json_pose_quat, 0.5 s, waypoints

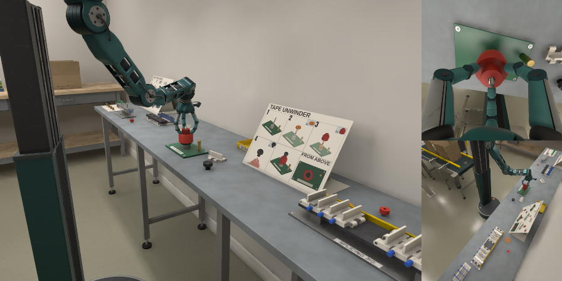R 460 346 108, 0 -1 -100, -4 -100 1, 54, tips 0 -36 153, 31 18 153, -31 18 152. Base. Camera 160 -1123 517, 27 92 -30, 96 -28 0
{"arm": {"position": [0.460, 0.346, 0.108], "rotation": [0.003, 1.000, -0.022, -0.002], "gripper": 0.054, "thumb": [0.000, -0.036, 0.153], "index": [0.031, 0.018, 0.153], "middle": [-0.031, 0.018, 0.152]}, "base": [0.000, 0.000, 0.000]}

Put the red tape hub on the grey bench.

{"arm": {"position": [0.460, 0.345, 0.108], "gripper": 0.024, "thumb": [0.000, -0.018, 0.149], "index": [0.011, 0.006, 0.147], "middle": [-0.012, 0.007, 0.147]}}
